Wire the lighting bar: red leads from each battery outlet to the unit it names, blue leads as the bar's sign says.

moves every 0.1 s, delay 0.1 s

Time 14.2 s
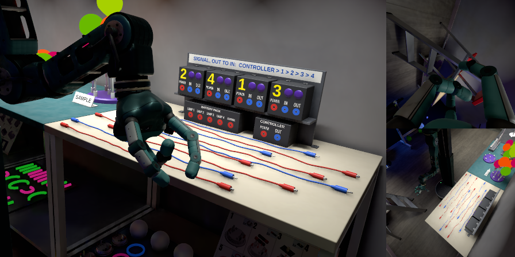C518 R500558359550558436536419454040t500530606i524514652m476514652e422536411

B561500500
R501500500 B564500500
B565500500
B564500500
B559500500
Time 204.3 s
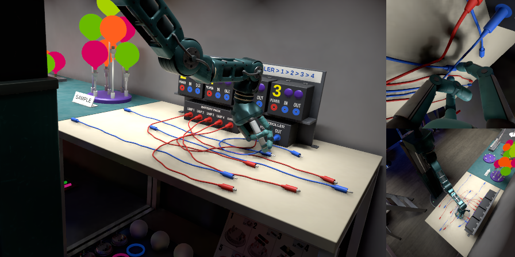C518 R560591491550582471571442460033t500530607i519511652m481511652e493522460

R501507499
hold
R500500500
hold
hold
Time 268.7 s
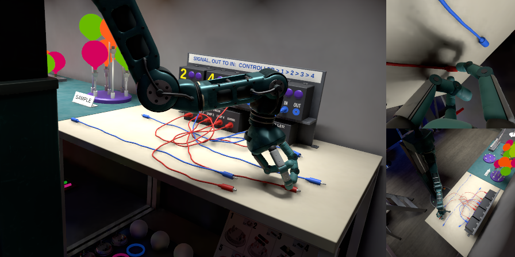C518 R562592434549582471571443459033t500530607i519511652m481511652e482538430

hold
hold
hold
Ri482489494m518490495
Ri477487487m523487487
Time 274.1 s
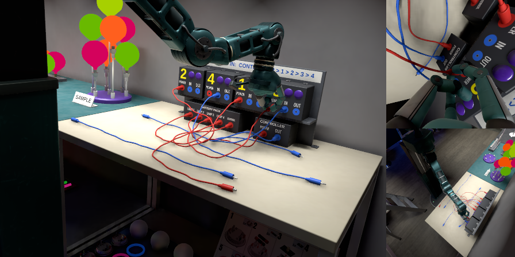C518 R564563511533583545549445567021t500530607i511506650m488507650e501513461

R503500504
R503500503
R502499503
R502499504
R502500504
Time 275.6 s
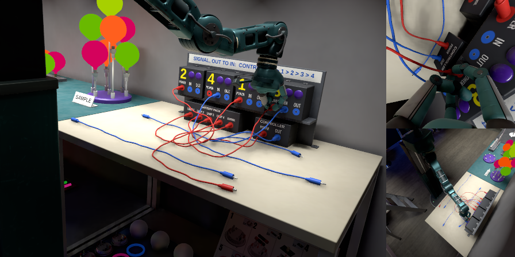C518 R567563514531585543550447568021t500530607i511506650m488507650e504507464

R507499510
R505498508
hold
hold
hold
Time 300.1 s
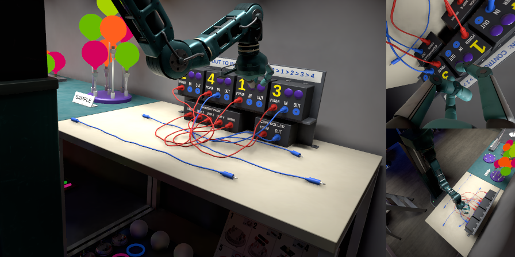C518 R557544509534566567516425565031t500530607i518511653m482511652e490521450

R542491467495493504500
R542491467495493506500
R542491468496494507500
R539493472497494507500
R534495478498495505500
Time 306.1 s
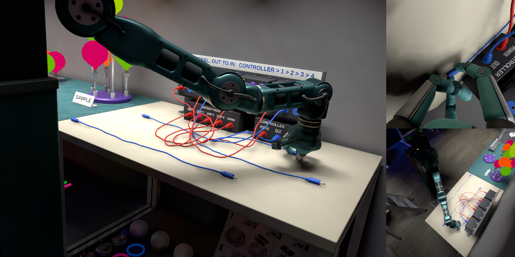C518 R587593491512573567513432572027t500530607i515509653m484509653e519538445

Ri493496498m507496499
Ri490494497m510494498
Ri488493495m512493496
Ri486492493m513493494
Ri485491491m513493492
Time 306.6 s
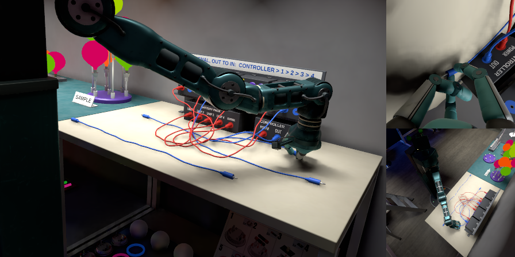C518 R587593491512573567513431572024t500530607i514508654m487507654e519538445

Ri484491489m512493491
hold
hold
hold
Ri508504500m492504500
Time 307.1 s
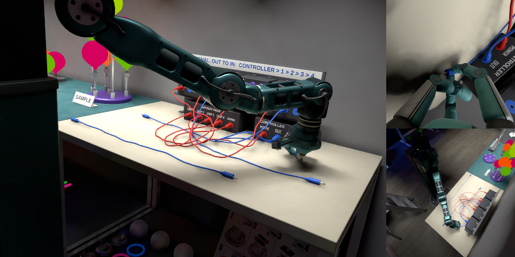C518 R587593491512573567513431572021t500530607i512507652m488507652e519538445

Ri514508500m487508500
Ri512507498m487507498
R500500500i508505500m491505500
Ri499500501m500500501
Ri496498502m504498502
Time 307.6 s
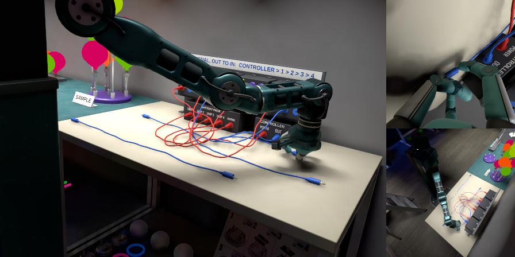C518 R586593491512573567513432572040t500530607i524514651m476514651e519538445

Ri495497501m505497501
hold
hold
hold
Ri483490495m517490496
Ri477487487m522487488
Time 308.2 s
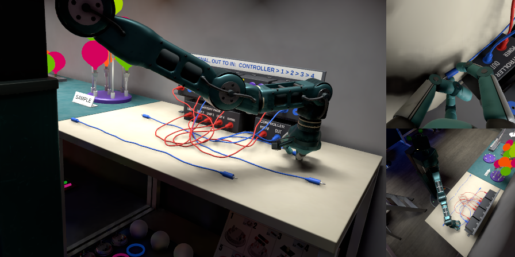C518 R586593491512573567513432572032t500530607i519511652m481511652e519538445

Ri477487485m523487485
Ri477487483m523487483
Rm522487482
Rm522487482
hold
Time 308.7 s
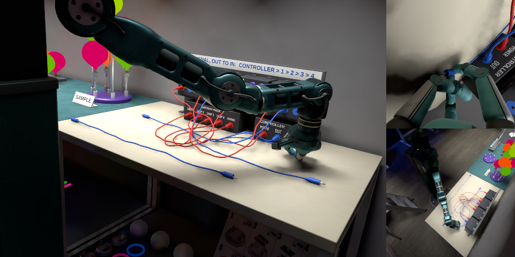C518 R586593491512573567513432572021t500530607i513507651m490506649e519538445

hold
hold
R499493496
R499484491
R499479487500499500500
R499478484500497500500
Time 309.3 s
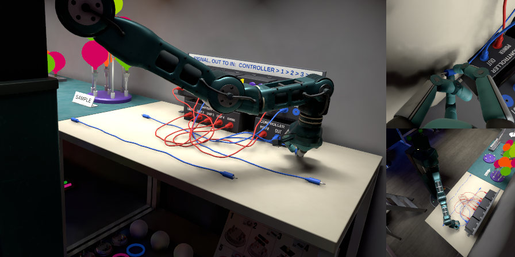C518 R586588488512573567512432572021t500530607i513507651m490506649e518540443

R499479483500494500500
R499481482500492500500
R500489478500490500500
R500498475500488500500
R500508476500489500500
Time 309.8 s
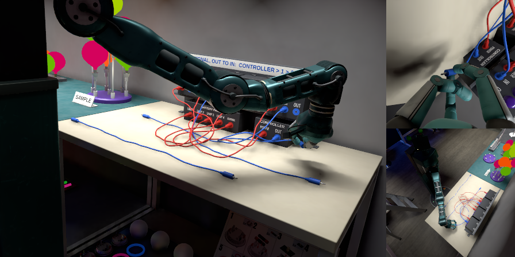C518 R585581477501573568501432573021t500530607i513507651m490506649e521538438

R500515479500490500500
R500518480500490500500
R500517479500490500500
R500515478499489500500
R500513477499490500500
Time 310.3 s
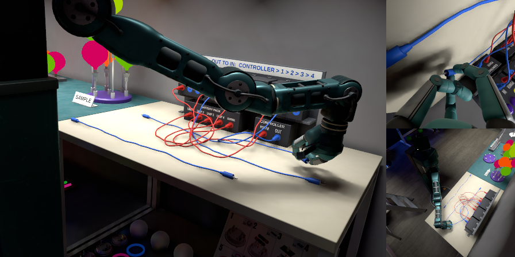C518 R584589465487573567487432572021t500530607i513507651m490506649e524534432

R500510482500494500500
R499509488500498500500
R499505494
R500502498
hold
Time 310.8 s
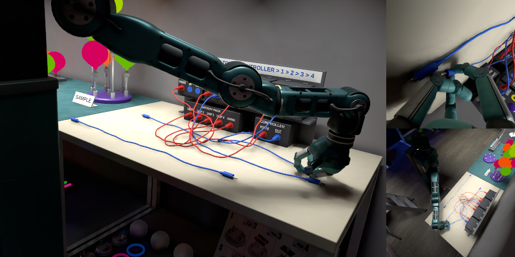C518 R584593459484573566483432571021t500530607i513507651m490506649e525532429

hold
Ri495497496m506497494
Ri513508499m488507498
Ri512507498m488507498
Ri512507497m488507497
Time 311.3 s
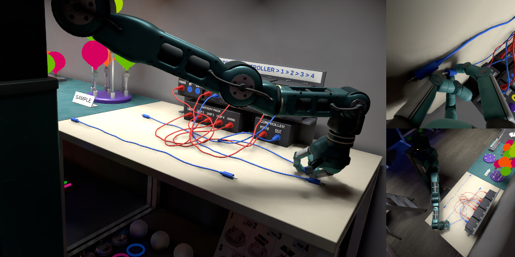C518 R584593459484573566483432571032t500530607i520512649m483510646e525532429

Ri502501501m493504503
Ri497498503m499500505
Ri494497504m504497505
Rm504498504
Rm503498502
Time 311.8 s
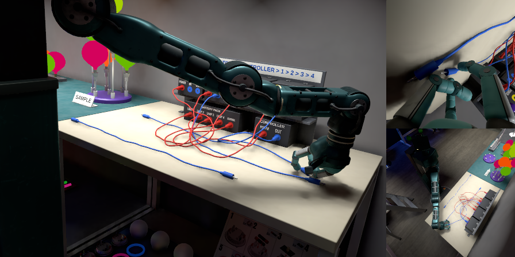C518 R584593459484573566483432571035t500530607i520512652m480512651e525532429

hold
hold
R500489500
R500480500
R499479500
R499484500
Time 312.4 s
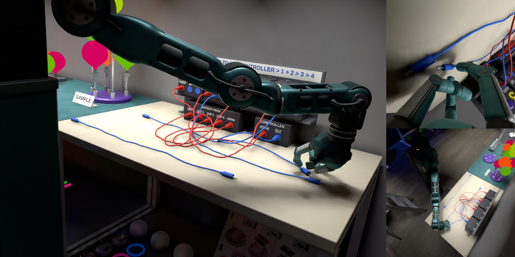C518 R584588459484573566483432571033t500530607i519511652m481511652e524533429

hold
R500497500
hold
hold
hold
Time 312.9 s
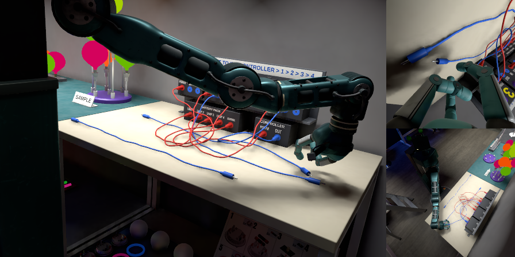C518 R584584459484573566483432571033t500530607i519511652m481511652e525533429

hold
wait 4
R504499504500505500500
R508497508500511500500
R510496511500515501500
R511496512500517501500
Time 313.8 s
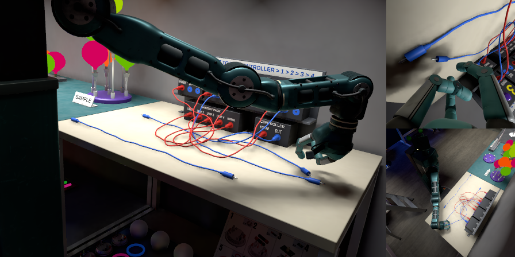C518 R587584461491573568491432573033t500530607i519511652m481511652e525532430

R512496512500518501500
R512496510500518501500
R512496509500518501500
R512495509500518501500
R511495508500518501500
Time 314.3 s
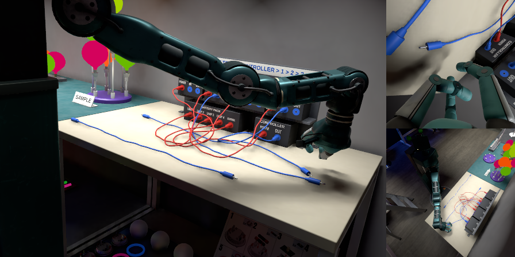C518 R594582467512573567516432571033t500530607i519511652m481511652e524532433

R511496507500518501500
R511497505500518501500
R510496505500518501500
R509496504500518501500
R509496503500518501500
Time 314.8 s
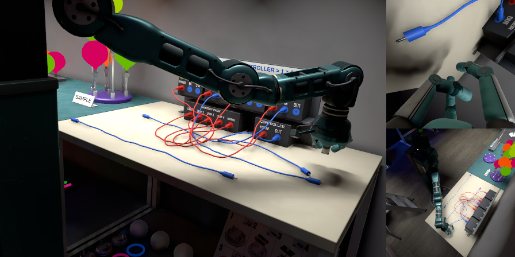C518 R600580470532574560540433562033t500530607i519511652m481511652e524532436

R509496502500518501500
R508496502500518501500
R507497502500518501500
R506498501500518501500
R506499499500518501500
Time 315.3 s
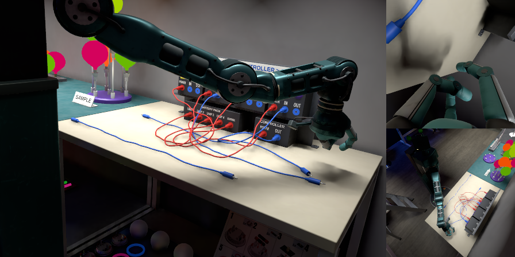C518 R605578470548575546560434545033t500530607i519511652m481511652e523532439

R505499499500518501500
R504499499500518501500
R503500498500518501500
R502500497500518501500
R501501498500518502500
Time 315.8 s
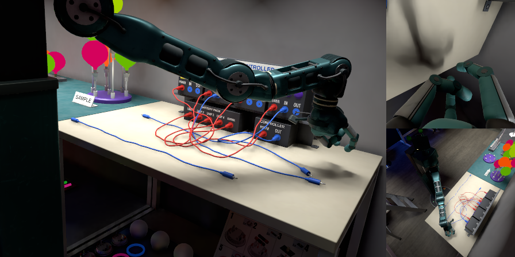C518 R608578469559576528572435523033t500530607i519511652m481511652e523532442

R500501498500518502500
R500501497500518501500
R499502496500518501500
R497502496500518501500
R496502497499518501500
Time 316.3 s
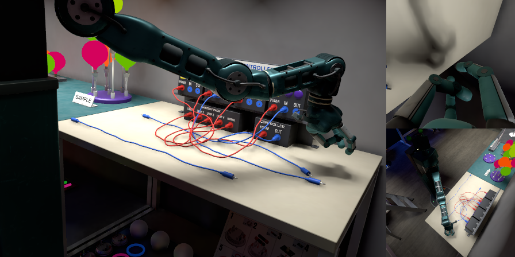C518 R607578466563577507578437497033t500530607i519511652m481511652e522533444

R495503497499518502500
R495503497500518502500
R494503497500518501500
R493503497500518501500
R491504497500518501500
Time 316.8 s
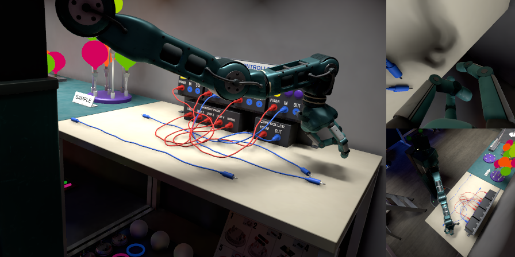C518 R604580464560579486574439472033t500530607i519511652m481511652e521533448

R490504497500518501500
R490504498500518502500
R489504499500518502500
R488504499500518501500
R487505499500518501500
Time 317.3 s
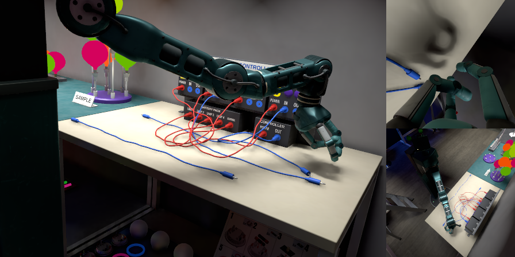C518 R599582463550580467562441449033t500530607i519511652m481511652e519534450

R487504499500518502500
R486504500500518502500
R485504501500518502500
R484504502499518502500
R484504503499518501500
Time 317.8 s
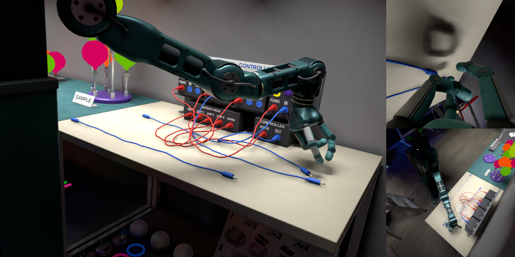C518 R591585462533582453543442431033t500530607i519511652m481511652e518534453

R485503503500516501500
R486503503500515501500
R489502502500512501500
R491502502500509501500
hold
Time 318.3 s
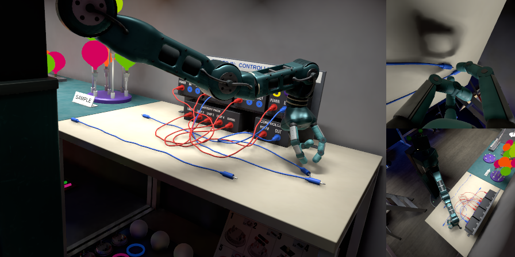C518 R583586464518582445525442422033t500530607i519511652m481511652e517535455

hold
R500500500
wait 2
R500508500
R500515499
R500517499
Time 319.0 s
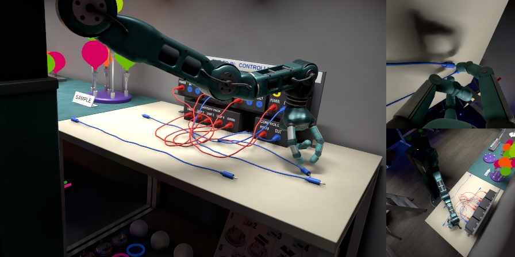C518 R582589464516582445523443421033t500530607i519511652m481511652e517535455

R500513500
R499507500
hold
R500500500
hold
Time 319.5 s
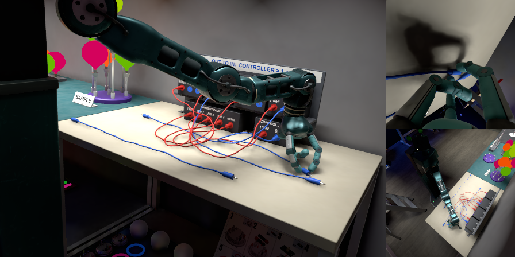C518 R582593464517582445523442422033t500530607i519511652m481511652e517536455

hold
Ri491495501m509495501
Ri477487488m522487488
Ri476486486m524486485
Ri477487483m523486483
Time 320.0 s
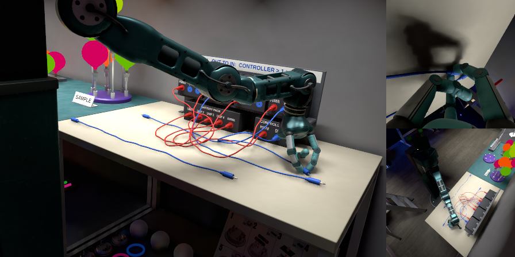C518 R582593464517582445523443421021t500530607i511507651m488507651e517536455

Ri477487483m523487483
Ri477487483
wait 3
R500499500
R500495500e501493500
R500489500e501486500
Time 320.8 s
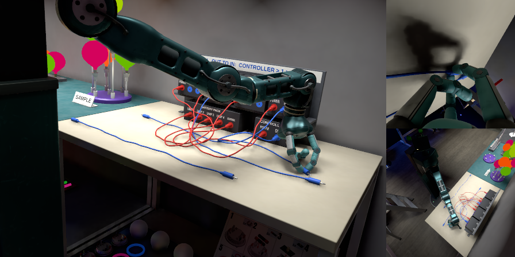C518 R582592464516582445523443422021t500530607i511506651m488507650e517535455

R500482500e501481500
R499478500e500479500
R500474500e500477500
R500472500e501476500
R500473500e501476500
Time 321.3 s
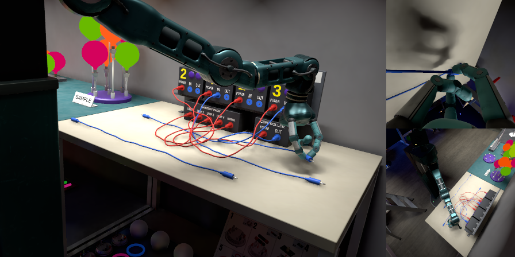C518 R582580464517582445523443421021t500530607i511506651m488507650e517523455

R500476500e500477500
R500478500e500477500
R500477500e500477500
R500477500e500477500
R499478500e500477500
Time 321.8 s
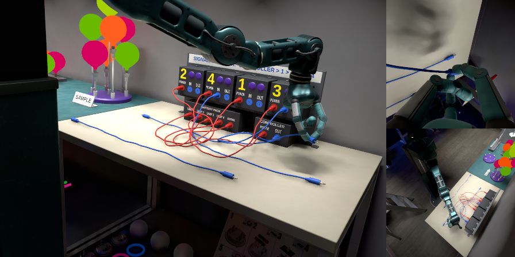C518 R582567464517582445523443421021t500530607i511506651m488507650e517511455

R499477500e500477500
R500476500e500477500
R500477500e501477500
R500478500e501477500
R500479500e500477500
